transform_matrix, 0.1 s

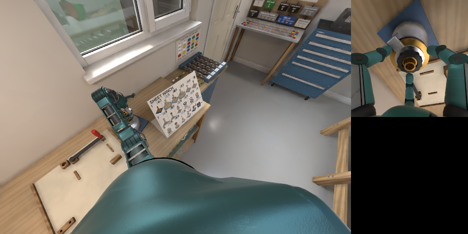R 618 134 163, 0 0 -100, -94 33 0, 79, tips 0 -48 152, 41 24 153, -41 24 152. Base. Camera 97 -24 768, 53 -19 -83, -33 -94 0
matrix: -0.334 -0.943 0.002 0.618 -0.943 0.334 0.004 0.134 -0.004 0.000 -1.000 0.163; gripper: 0.079; thumb: 0.000 -0.048 0.152; index: 0.041 0.024 0.153; middle: -0.041 0.024 0.152
base: 0.000 0.000 0.000

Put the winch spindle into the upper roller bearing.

matrix: -0.376 -0.927 0.002 0.618 -0.927 0.376 0.004 0.133 -0.005 0.000 -1.000 0.163
